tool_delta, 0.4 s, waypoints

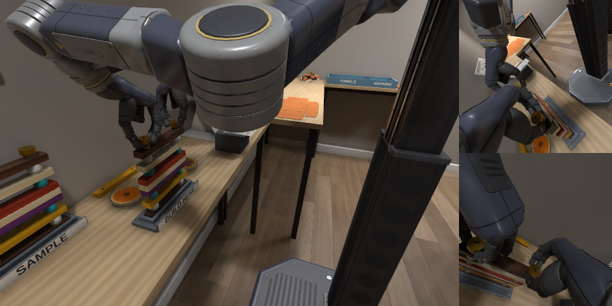R -137 199 573, 0 100 0, -88 0 47, 20, tips 16 29 124, 24 63 125, 6 64 125, -10 42 56, -22 42 51. L -178 200 460, 1 100 1, -57 1 -82, 20, tips 16 -29 124, 24 -63 125, 6 -64 125, -10 -43 56, -22 -42 51. Base. Camera 412, 1 44 90, 100 -2 0

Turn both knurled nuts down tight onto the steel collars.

R499500500500501414511t499494500i500507500m500506500r500498502l500499502 L501499500500500413509t500504500i500495500m500494500r500501500l501500500 B500500500
